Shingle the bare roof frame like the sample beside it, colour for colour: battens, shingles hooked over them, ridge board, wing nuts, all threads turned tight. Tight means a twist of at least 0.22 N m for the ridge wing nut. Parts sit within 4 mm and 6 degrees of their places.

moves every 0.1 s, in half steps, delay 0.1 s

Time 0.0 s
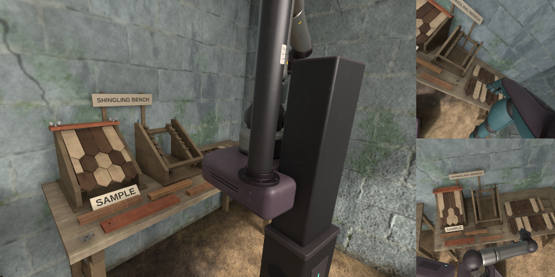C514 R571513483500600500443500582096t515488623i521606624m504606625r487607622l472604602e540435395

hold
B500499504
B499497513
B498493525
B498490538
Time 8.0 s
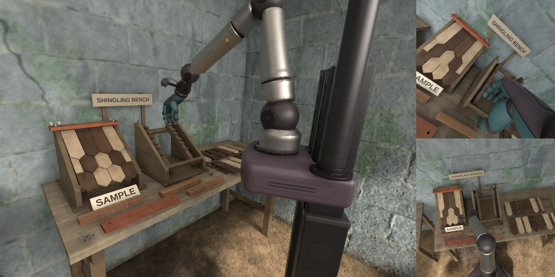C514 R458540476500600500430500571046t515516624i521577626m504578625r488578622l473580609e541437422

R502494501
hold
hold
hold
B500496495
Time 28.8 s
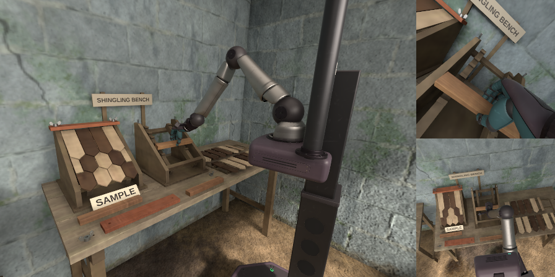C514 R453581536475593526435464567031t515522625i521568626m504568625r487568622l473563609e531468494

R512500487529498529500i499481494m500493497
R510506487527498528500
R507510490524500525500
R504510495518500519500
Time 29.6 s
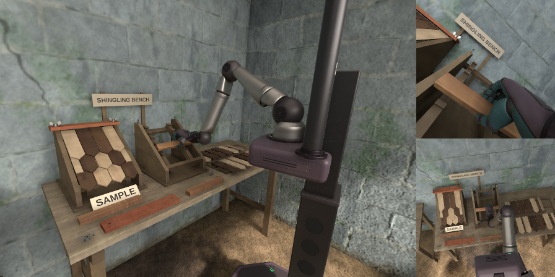C514 R454583535453573549448432552030t515523625i521568626m504568625r488568622l473563609e527482502

hold
hold
R499506504499496502500
R497514508499494502500
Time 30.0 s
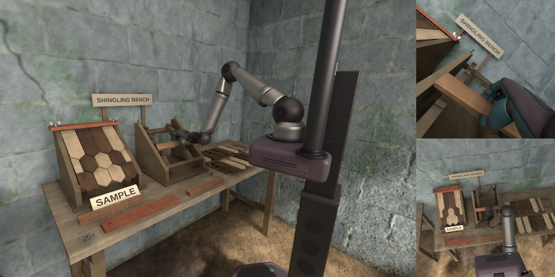C514 R454583535453573549448432551030t515523625i521568626m504568625r488568622l473563609e527482502

R494522511
R492524511
R490520510494498495500
R492516507488500489500
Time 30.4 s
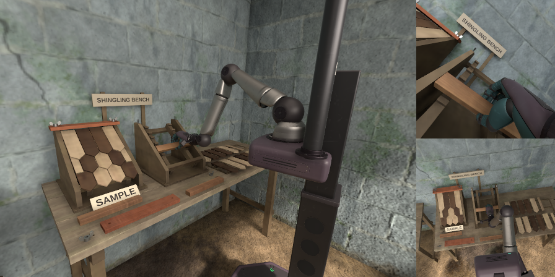C514 R452587537451573548447432550030t515523625i521568626m504568625r488568622l473563609e526486504

R495510506485500486500
R495510506485500486500t501532489
R498510506488500489500t502533488
R499510504r500496499
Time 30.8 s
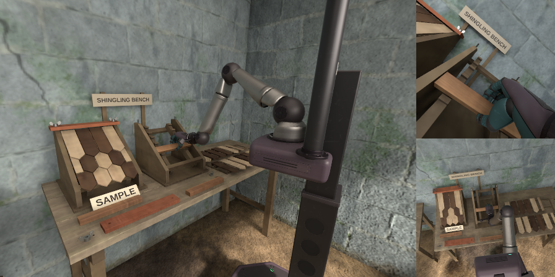C514 R452588537456580542443440555030t515522625i521567626m504568624r488567622l473563609e527483503

Rt502535488i500481494l499500500
Rt502535487i500480494
hold
R500510503t502534488i499481494m500493499
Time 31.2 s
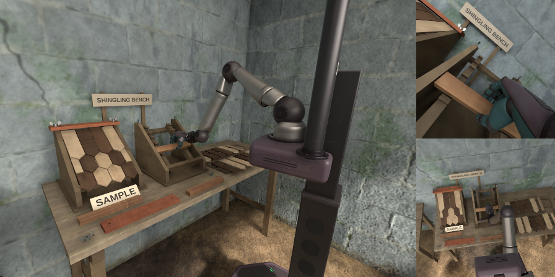C514 R452588537458581541442441556030t515522624i521567626m504568624r488567622l473563609e527483502

R503504500t502533488
R505500496
Rt501532489i499482494m501494498
Rt501531490i500482495
R503502500t501530490m501494498
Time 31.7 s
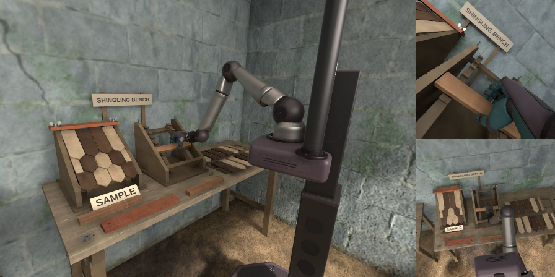C514 R452588537458581540441442556030t515523624i521568626m504568625r488568622l473563609e527482502

R502502501t501529491i500483495
R500504503t501527492
R499504504m500494499
Rt501526493i499484496m500495499
